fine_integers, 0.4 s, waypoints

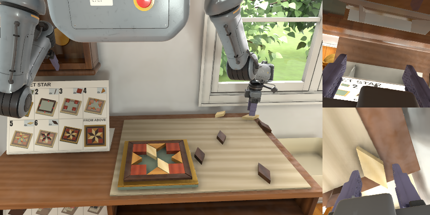R 420 -592 50, 1 0 -100, 97 -25 1, 52. L 336 381 323, 56 0 -83, 0 -100 0, 94. Base. Camera -678 -65 595, 90 -5 -42, -5 -100 0
41997,-59203,5020,24771,19239,69,5231,33554,38072,32330,29993,0,9242,9400,0,0,0

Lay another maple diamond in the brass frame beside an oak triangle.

41574,-59199,4235,24721,19376,47,5231,33559,38059,32330,29990,1,9243,9400,-9,-5,0
